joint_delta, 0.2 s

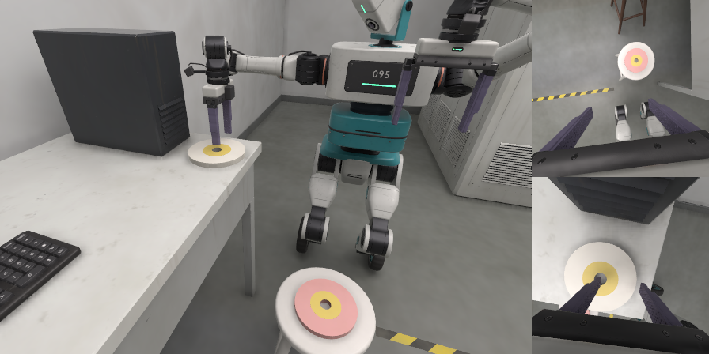R joints 89 91 -73 113 -83 105 -70, 338 -457 846, 0 0 -100, -100 -5 0, 90. L joints 127 26 -97 92 123 -99 66, 418 98 984, 0 0 -100, 0 -100 0, 128. Torso joints 193. Camera 1083 -83 1191, -82 -25 -52, -30 96 1

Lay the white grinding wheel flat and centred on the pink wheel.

R488508491508494480498500
